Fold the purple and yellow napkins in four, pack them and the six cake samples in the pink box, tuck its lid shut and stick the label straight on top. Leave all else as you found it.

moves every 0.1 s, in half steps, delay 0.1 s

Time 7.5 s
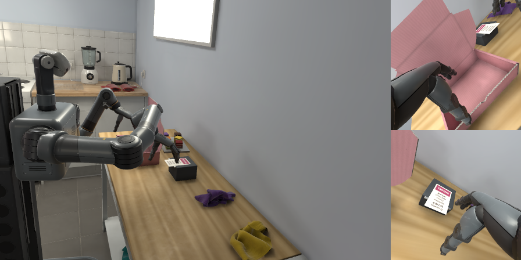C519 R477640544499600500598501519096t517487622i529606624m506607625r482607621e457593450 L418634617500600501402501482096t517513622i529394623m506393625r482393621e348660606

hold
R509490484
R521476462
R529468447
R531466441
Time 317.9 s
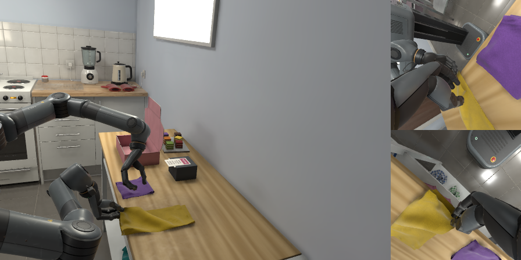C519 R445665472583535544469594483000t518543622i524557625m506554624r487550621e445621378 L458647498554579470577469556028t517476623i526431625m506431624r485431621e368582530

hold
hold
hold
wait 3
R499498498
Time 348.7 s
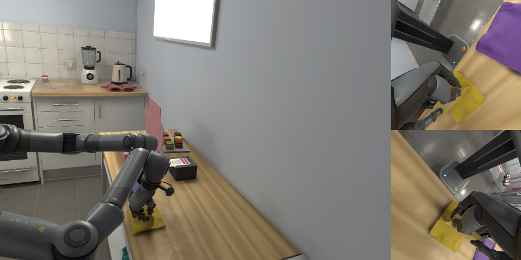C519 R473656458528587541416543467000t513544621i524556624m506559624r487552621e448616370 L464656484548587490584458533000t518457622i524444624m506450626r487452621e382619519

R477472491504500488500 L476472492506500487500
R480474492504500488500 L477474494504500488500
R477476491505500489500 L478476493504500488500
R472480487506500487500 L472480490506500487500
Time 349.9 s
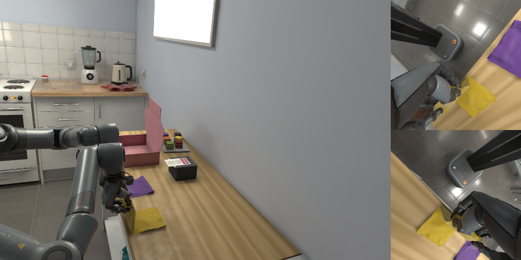C519 R457645452549571550431567473000t513544621i524556624m506559624r487552621e446616353 L448644478569572498570434527000t517457622i524444624m506450626r487452621e366620530

R529520512492500517500 L530520513492500517500
R528518510494500516500 L528516513494500516500
R524516508494500516500 L524516511494500516500
R522518507494500516500 L522520507496500515500
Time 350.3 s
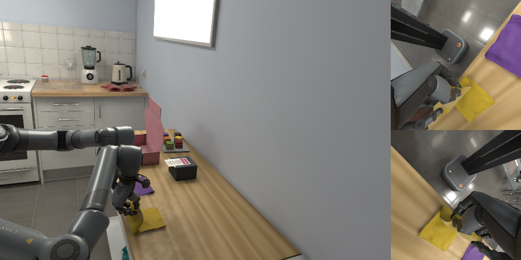C519 R463649454540579546423556470000t513544621i524556624m506559624r487552621e447616359 L454648480560580494578445530000t517457622i524444624m506450626r487452621e372620527

R520522508494500513500 L518522509494500513500
R516524506495500511500 L517522508494500513500
R515522504495500511500 L516522506495500511500
R515520504496500512500 L513522506495500511500
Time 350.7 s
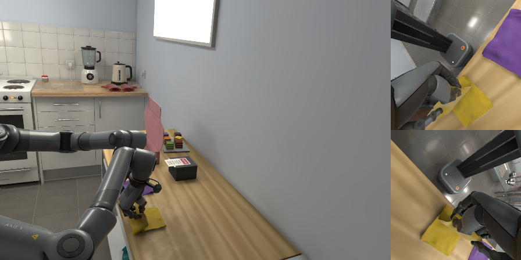C519 R467654456531585543418547467000t513544621i524556624m506559624r487552621e447617364 L458653482551586491583454532000t517457622i524444624m506450626r487452621e377620523

R516520506496500512500 L513520506495500511500
R509512503 L508512504497500507500
R503504501
hold
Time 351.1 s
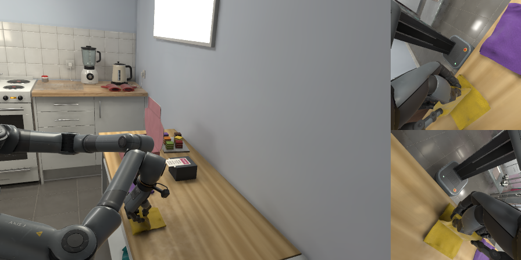C519 R470658457525588541415540466000t513544621i524556624m506559624r487552621e447617368 L460657483545588488586461534000t517457622i524444624m506450626r487452621e380620520

hold
hold
R508504502498500501500 L509504503501500502500
R516508506499500503500 L516508506499500503500
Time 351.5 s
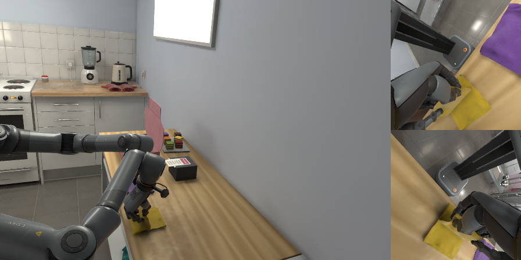C519 R470658457526588541415540466000t513544621i524556624m506559624r487552621e447617368 L460657483546588488585460533000t517457622i524444624m506450626r487452621e380620521

R519508507499500503500 L520510508498500504500
R519508507498500504500 L517510508
R519508507 L517508508499500503500
R517510508499500503500 L517508508
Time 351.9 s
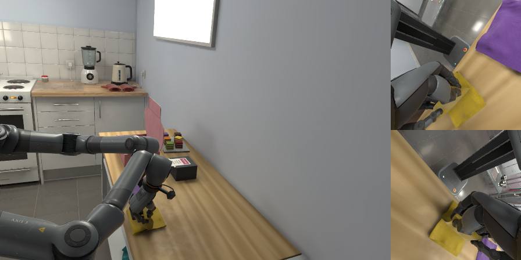C519 R474660458523589539414537466000t513544621i524556624m506559624r487552621e447617372 L464659484543589487586463534000t517457622i524444624m506450626r487452621e383620518

R516510506499500503500 L517508508499500503500
R516508506499500503500i499483493 L517510508
R512504504t506517493i499488495m500492497r500501500 L511506505498500501500t502481491i499512495m500507495r500498500
Rt504503500i500496499m500496499r500504500 L504500502t500495498i500504499m500499498r499493500
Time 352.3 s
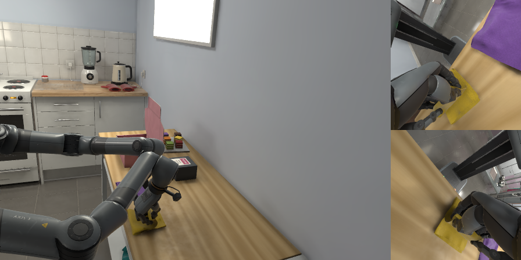C519 R477662460521590539413535466000t513544621i524556624m506559624r487552621e447617376 L468661486542590487587465534000t517457622i524444624m506450626r487452621e386619515

R500498500t504494502i500501500m500498500r500505500 Lt499505501i500499500m500493499r499490501
R500498500t504492503i500502501m500499500r500505500 Lt499507502i500498501m500493499r499492500
Rt503492502m500499500 Lt499508502m500494500
Rt502493501i500504500m500502500r500503500 Lt500506501i500497501m500496500r500497500
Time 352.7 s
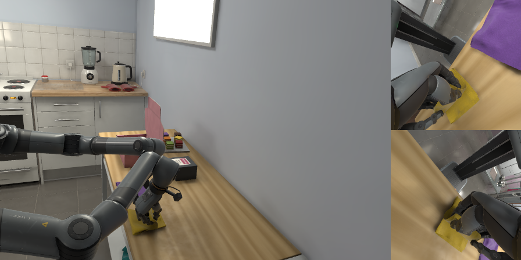C519 R478662460521590539413536466003t517538623i524557625m506557625r487557621e447616376 L468661486542590486587465534003t517462623i524443625m506443624r487443621e387619514

R500500500t500496500m500503500r500503500 Li500498500m500497500r500497500
Rt499499500 L502500499
Rt499500500r500501500
R501500502t500498500i500503500m500503500r500503500 Lt500502500i500498500m500498500r500498500
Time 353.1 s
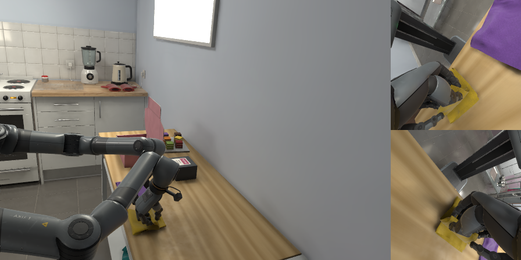C519 R478662460521589539413536466011t517533624i525560624m506560625r486560621e447616376 L468661486542590486587465534010t517466624i525441625m506440624r486440621e387619514

R503500501 L501500502t500503500i500497500m500498500r500497500
R503498501t500498500 Lt500502500i500498500r500498500
R503498501t500496500i500503500m500503500r500504500 L503500501t500504500i500496500m500496500r500496500
R501500502t500497500r500502500 L503500501t500502500i500498500m500498500r500498500
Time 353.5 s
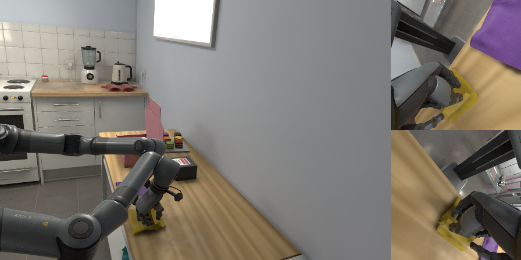C519 R478662460521590539413536466015t517531624i525563624m506563625r486563621e447616377 L469661486542590486587465534015t517469624i525438625m506438624r486437621e387619514

R503500501t500495500i500505500m500505500r500505500 L503500501t500506500i501494500m500495500r500495500
R504500502t500498500i500502500m500502500r500502500 L503500501t500502500i500498500m500499500r500499500
R507500503t500497500i500503500m500503500r500503500 L507500503t500504500i500496500m500496500r500496500
R511500505501500497500 L511500505502500499500t500501500i500499500m500498500r500498500
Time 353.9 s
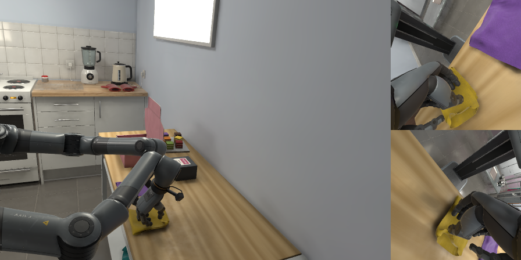C519 R479662461521590539413536466023t517527624i525567624m506567625r486567621e447616377 L469661486542590486587465534023t516473624i525434625m506434624r486434621e387618514

R513500506t500498500i500502500m500502500r500502500 L513500506t500502500i500498500
R513502506501500497500 L515500504501500497500m500499500r500499500
R513500506501500497500t500499500 L513500506502500496500m500499500r500499500
R513500506502500496500 L513500506502500496500i500499500
